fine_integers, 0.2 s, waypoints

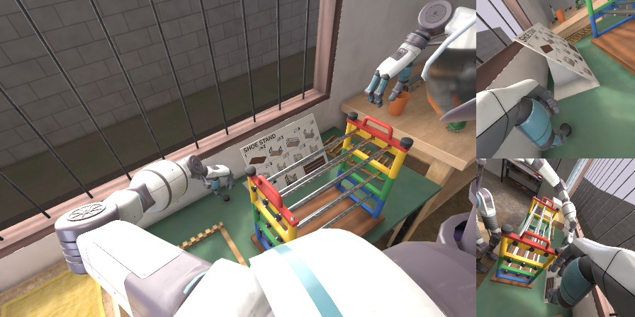R 589 -418 434, 0 -1 -100, 7 100 -1, 38, tips 21 29 153, 34 87 155, 9 88 154. L 757 182 75, 0 -1 -100, -47 88 0, 38, tips 22 -29 153, 34 -87 155, 9 -88 154. Base. Camera 11 254 918, 73 -16 -67, -32 -94 -13
58902,-41821,43368,1170,31379,-106,3772,2061,2918,15328,3367,8695,15456,915,8765,15430,75664,18158,7531,7563,-30437,79,3815,2167,-2867,15349,3376,-8687,15471,923,-8759,15435,0,0,0

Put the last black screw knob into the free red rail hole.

58850,-41854,43344,1170,31384,-97,3763,2030,2929,15354,3364,8703,15454,911,8774,15426,75541,18218,6630,7562,-30505,5,3812,2156,-2881,15349,3380,-8763,15472,925,-8794,15438,-6,-8,0
